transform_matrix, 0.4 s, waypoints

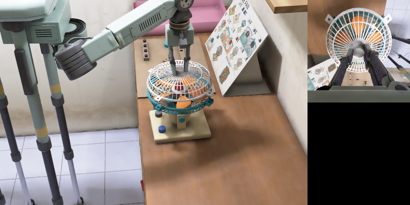R 615 -148 255, 1 0 -100, -99 -13 -1, 29. Base. Camera 578 -1473 1084, -3 81 -59, 100 2 -3
matrix: 0.131 -0.991 0.005 0.615 -0.991 -0.131 0.002 -0.148 -0.001 -0.005 -1.000 0.255; gripper: 0.029
base: 0.000 0.000 0.000

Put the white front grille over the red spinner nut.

matrix: 0.131 -0.991 -0.003 0.615 -0.991 -0.131 0.002 -0.149 -0.002 0.003 -1.000 0.242; gripper: 0.001
